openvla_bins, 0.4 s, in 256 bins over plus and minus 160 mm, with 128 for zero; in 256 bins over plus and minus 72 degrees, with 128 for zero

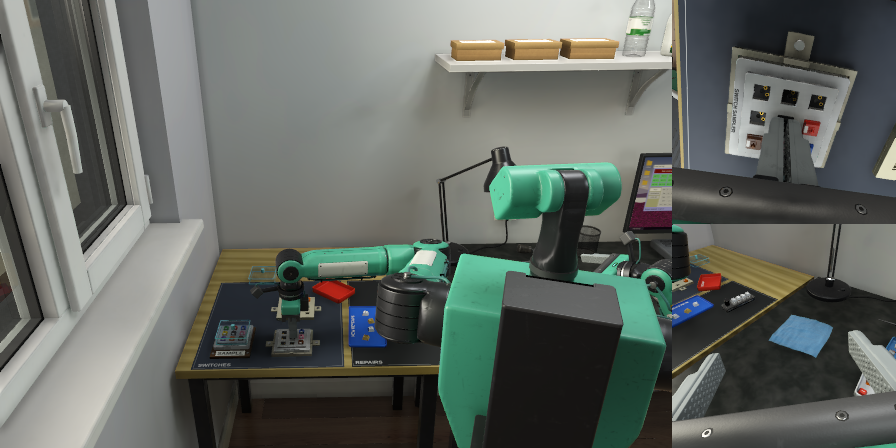R 601 115 1361, -58 -2 81, 74 -43 51, 110. L -117 297 1480, 1 91 42, -2 -42 91, 3. Base. Camera 924, -1 -91 -42

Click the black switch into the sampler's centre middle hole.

128 128 128 128 128 128 255 128 133 130 128 128 128 10 128 128 128
